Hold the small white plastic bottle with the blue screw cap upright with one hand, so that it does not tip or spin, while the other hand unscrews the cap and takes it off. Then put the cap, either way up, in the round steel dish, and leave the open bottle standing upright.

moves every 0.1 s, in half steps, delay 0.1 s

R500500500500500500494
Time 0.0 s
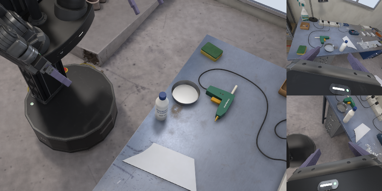C557 R419761441553585501560463429110e326674495 L505741517544555429418493443110e415678619

R513500499 L500504493503504501500
R537502498499502503483 L503512482507508503500
R562506497501506506500 L509522469510514505500
R582508496503508508471 L512530459514520508500
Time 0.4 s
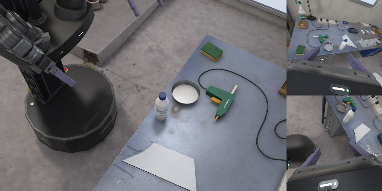C557 R425761441552585500560464428108e328673492 L505743514541558429416494447110e417677617

R594508496500508507500 L515538448515524509500
R598508495500508507474 L514544444515526509500
R599506497501508506500 L516548438512528509500
R599506497501508506480 L519550432507528507500
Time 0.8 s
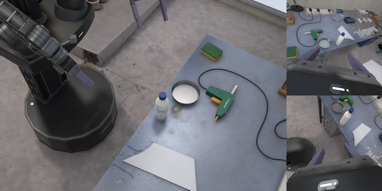C557 R446763440546589498557468424072e343668478 L508752503523568430408493463110e433672604

R599506497500508507500 L519552429499526506500
R599506497500508507486 L521554428491524501500
R599506497499508506500 L521556428485520498500
R598508498499508506500 L520556431481518496500
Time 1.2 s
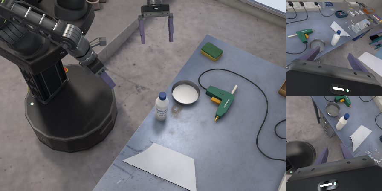C557 R468765439540591496555473421046e361671461 L513764486506567426402489482110e446671576

R598508498500508507500 L520556433478516495500
R598510498498508508500 L519558436474516493500
R597512496497508507500 L518558435473516491500
R595514497499510506500 L516558436475516490500
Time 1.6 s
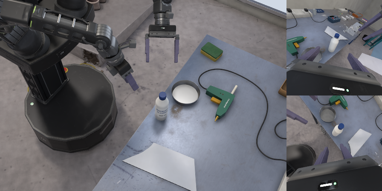C557 R490768438534594494552476418046e382680450 L518778471498554416400492497110e462682561

R593514498499510506500 L511556434478516490500
R592518497499508506500 L508554436480516494500
R579516498499506506500 L501546445485514495500
R562514497498504504500 L496536455490510495500
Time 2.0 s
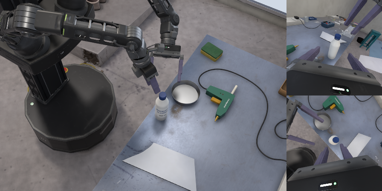C557 R511772437528596492547479414046e405692450 L520790456490541409401498510110e476699550

R537506498498504501500 L493518474493506497500
R513502499 L496506490
hold
L498498501500500500500
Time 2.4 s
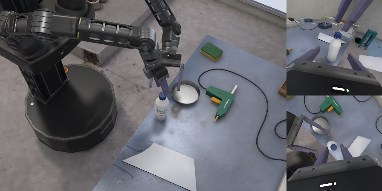C557 R518774437526596491546479414046e416700454 L520794451487538408401500515110e479708546

hold
R498498501
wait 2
R495496503 L496496500
hold
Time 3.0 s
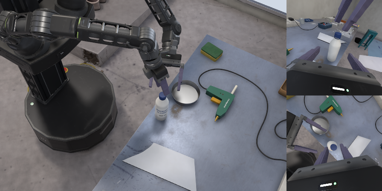C557 R518773437527596491546479414046e416700454 L520794451486538408401500515110e479708546

hold
hold
R498498501508532497500 L497504483500500500478
R498498501516558495500 L494512464500500500468
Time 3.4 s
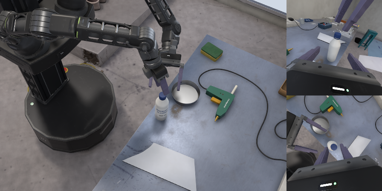C557 R517773437526596491543480412046e415700454 L520794451487538408401500515110e479708546

R497498499511542495500 L489522445
L488526435
L487524433
R498500501500500500500 L488520444
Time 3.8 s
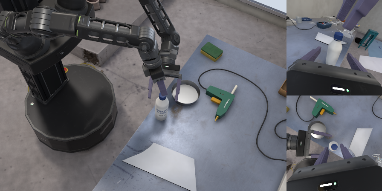C557 R517773437526596490519485403046e415699455 L518799438486538408401500515099e479714540

L492516458
L494510471500500500464e492522476
L497504483
R497498502
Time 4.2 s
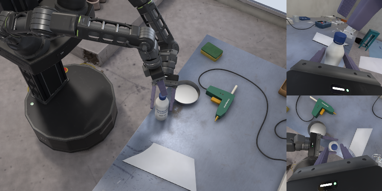C557 R517773437526596490519485403046e416699455 L516803430486538409401499515065e478720534

L498498501499498498500
hold
R498498501 L498498501
hold
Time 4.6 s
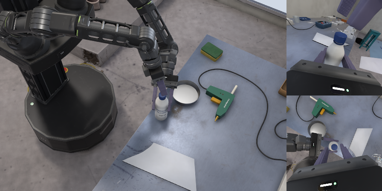C557 R517773437526596490519485403046e415699455 L516803429487537408401500515054e478720534

R498500501
R498510501503500505500
R497522499505500511500
R498532497506500517500
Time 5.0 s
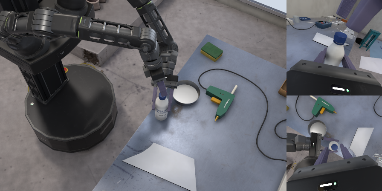C557 R517775437524597492519487403046e417700455 L516803429487538408401500514054e478721534

R497536495504500518500
R496532498504500514500
R497524499503500508474
R497512499
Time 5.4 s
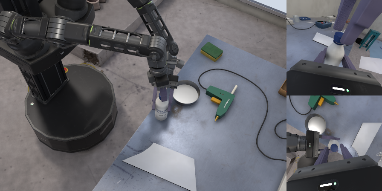C557 R517782436512599496520493402046e425712457 L516803429487538408401500515054e478720534

R498504501
hold
hold
hold
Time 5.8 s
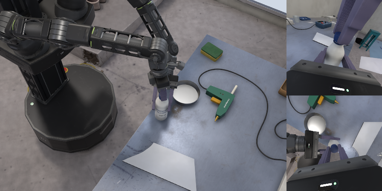C557 R517784436512599496521493402029e427714458 L516803429487538408401500514054e478720534

hold
hold
hold
R496498500494454501500
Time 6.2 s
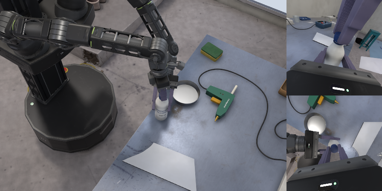C557 R517784436512599496521493402029e427715458 L516803429487538408401500515054e478720534

R496498500489408505500
R496498500486392504500
R496498498484390505500
R498498497483390503500
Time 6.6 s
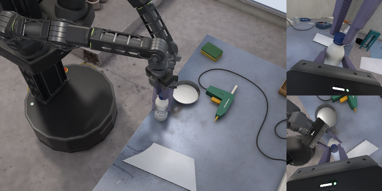C557 R517783436512599498575490435029e426715457 L516803429487536408401501514054e478721534

R501498497482390502500
R501498497484390501500
R501498497484390501500
R502498499486392500500
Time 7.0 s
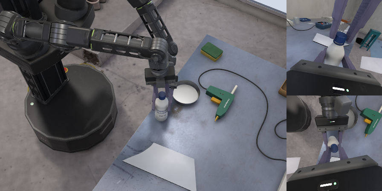C557 R517783436510599497599490513029e427716457 L516803429487537408401502514054e478720534

R502498499487392501500
R500498500487390501500 L498500504
R499498498485390502500
R497498499486390504500
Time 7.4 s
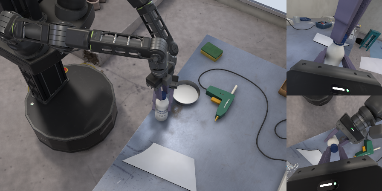C557 R517783436512599497557496582029e426716456 L516803429487537408401500514054e478721534

R496498498484392505500e508506509
R498498497483392503500
R498498497482392504500
R498500497480392503500
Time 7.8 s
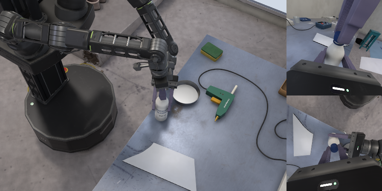C557 R517783436512599499478504598029e426717455 L516803429487537408401501514054e478721534

R500500496480390503500
R500500496480390503500
R502500496481392500500e499490503
R502500496483392499500
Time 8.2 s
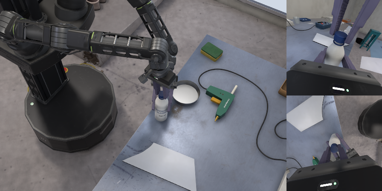C557 R517783436510600498413509549029e427719456 L516803429487537408401502514054e478720534

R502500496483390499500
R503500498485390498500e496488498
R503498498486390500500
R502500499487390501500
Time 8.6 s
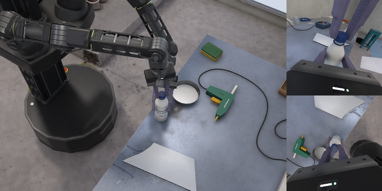C557 R517782436511599496406509468029e427717457 L516803429487537408401501514054e478720534

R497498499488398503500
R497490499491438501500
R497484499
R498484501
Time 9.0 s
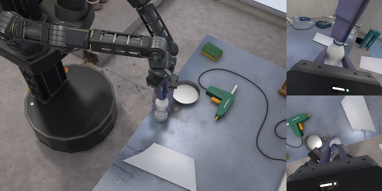C557 R517781435512599496439504421029e426716456 L516803429487538408401500514054e478721534

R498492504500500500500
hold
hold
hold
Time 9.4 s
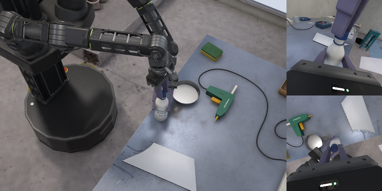C557 R517780436512599496439504421030e426716456 L516803429487537408401500515053e478721534

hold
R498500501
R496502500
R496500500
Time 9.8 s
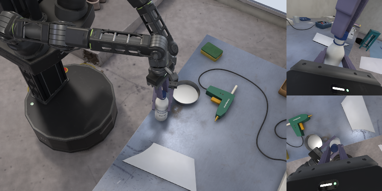C557 R517780436512599496439504421030e426716456 L516803429487537408401500515053e478721534

hold
hold
R497490502e510494515
R497482502e512490523
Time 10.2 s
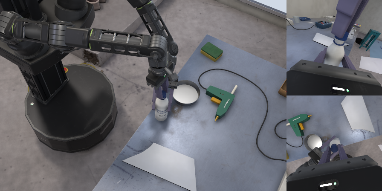C557 R517780435512599496439504421028e426716456 L516803429487537408401500515053e478721534

R498482501
hold
hold
hold
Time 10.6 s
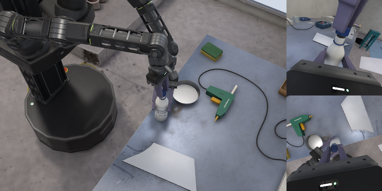C557 R517778435512599496439504421028e427714459 L516803429487537408401500515053e478721534

R495492503e508500514
R497484502e510496524 L498500501500500500535
R499482503e511498521
R499490503e508504514
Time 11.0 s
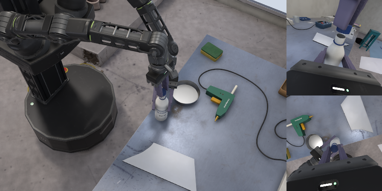C557 R517776435512599496439504421028e427713461 L516803429487537408401500515053e478721534

Re509506511
R498498504
R499496506e508506514
R500496507e511508517
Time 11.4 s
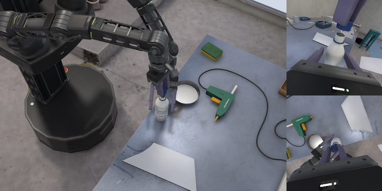C557 R518775436512599496439504421028e428712464 L516803429487537408401500515085e478721534

R501496506500498500500e507510512
R500496504e503510505 L499496506
R499496503499498498500e503506501 L500490523
R498498504 L504480545
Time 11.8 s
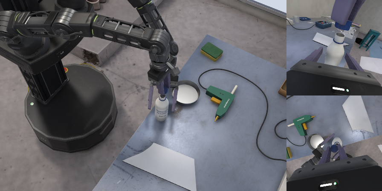C557 R519775437512599496440504420028e430713466 L516803430486537408401500515088e478720534

R499496506 L508470566
R503496508501498497500 L512466580
R510496515500496496500 L520466589
R521494527497492492500 L527466592
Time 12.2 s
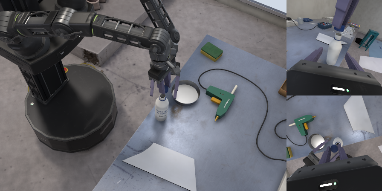C557 R520774438513599496441504419028e430713467 L519796445487537408401500514088e479712542

R543498551496484486500 L535470591e506480536
R560508566493478481500 L541472588
R562536565491474478500 L542474587
R555560558491474478500 L543474588
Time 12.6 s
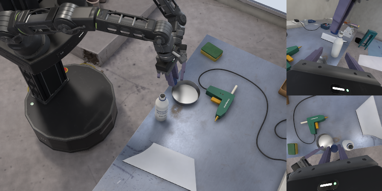C557 R531776449525597494453506412028e431711471 L528790465487537408401500514088e480706551

R546578547490474476500 L542474587
R538588538488476477500 L544472586e515506550
R531588530488476477500 L542474582e516510563
R523584526487478480500e506520487 L540474579e516512568
